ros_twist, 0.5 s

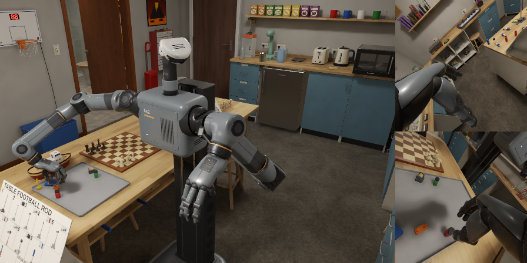R 405 -448 99, -1 -1 -100, -73 69 0, 34, tips 16 22 123, 26 72 125, 6 72 124, -13 40 67. L 418 439 404, 0 0 -100, -100 0 0, 96, tips 17 13 122, 29 -106 123, 6 -107 125, -18 -107 121. Base. Camera 939 837 914, -72 -56 -42, -62 79 0

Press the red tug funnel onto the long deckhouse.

right_twist: {linear: {x: 0.007, y: 0.002, z: -0.056}, angular: {x: -0.01, y: 0.01, z: -0.02}}
right_gripper: {position: 0.034}
right_thumb: {thumb_x: 0.000, thumb_y: 0.000, thumb_z: 0.000}
right_index: {index_x: 0.000, index_y: 0.000, index_z: 0.000}
right_middle: {middle_x: 0.000, middle_y: 0.000, middle_z: 0.000}
right_ring: {ring_x: 0.000, ring_y: 0.000, ring_z: 0.000}
left_twist: {linear: {x: 0.000, y: 0.000, z: 0.000}, angular: {x: 0.00, y: 0.00, z: 0.00}}
left_gripper: {position: 0.096}
left_thumb: {thumb_x: 0.000, thumb_y: 0.000, thumb_z: 0.000}
left_index: {index_x: 0.000, index_y: 0.000, index_z: 0.000}
left_middle: {middle_x: 0.000, middle_y: 0.000, middle_z: 0.000}
left_ring: {ring_x: 0.000, ring_y: 0.000, ring_z: 0.000}
cmd_vel: {linear: {x: 0.000, y: 0.000}, angular: {z: 0.000}}
